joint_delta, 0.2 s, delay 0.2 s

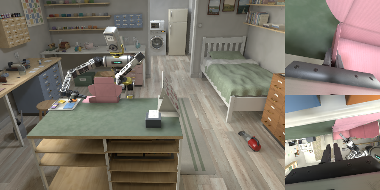R joints 60 59 -74 60 -23 84 -110, 481 -285 887, 3 96 -28, -100 1 -7, 11. L joints 113 8 -131 120 -127 61 -57, 423 29 853, 58 -4 -81, -7 -100 0, 9. Torso joints 359. Base. Camera 2218 257 1704, -91 0 -42, 2 100 -3

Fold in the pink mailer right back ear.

R560484482510374484461489 L495499498493503496500497
